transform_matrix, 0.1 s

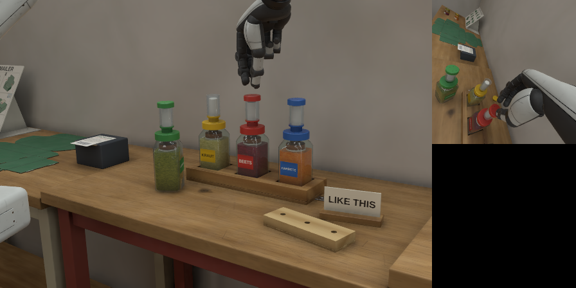R 570 -457 264, 9 4 -100, 86 50 10, 14, tips 21 49 177, 33 84 178, 9 84 178, -14 57 94, -30 56 85. Base. Camera -568 -695 393, 93 27 -24, 27 -96 -3
matrix: -0.503 0.860 0.089 0.570 0.864 0.501 0.039 -0.457 -0.011 0.096 -0.995 0.264; gripper: 0.014; thumb: 0.021 0.049 0.177; index: 0.033 0.084 0.178; middle: 0.009 0.084 0.178; ring: -0.014 0.057 0.094; little: -0.030 0.056 0.085
base: 0.000 0.000 0.000

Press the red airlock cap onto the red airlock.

matrix: -0.561 0.824 0.073 0.567 0.828 0.559 0.047 -0.457 -0.002 0.087 -0.996 0.251; thumb: 0.022 0.048 0.177; middle: 0.009 0.084 0.177; little: -0.030 0.055 0.085
